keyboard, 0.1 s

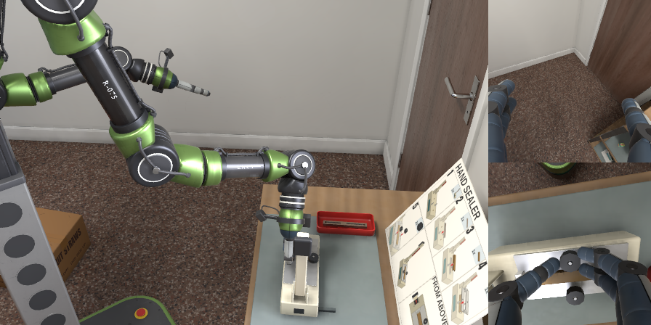R 83 923 853, 0 100 1, 17 -1 99, 22, tips 0 -21 145, 12 18 146, -12 18 146. L -197 710 1350, 52 57 63, 77 0 -63, 126, tips 0 75 145, 12 -74 147, -12 -74 147. Base. Camera 1010, -2 60 80, 100 3 0

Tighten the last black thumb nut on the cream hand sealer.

R> f1 q12 x1
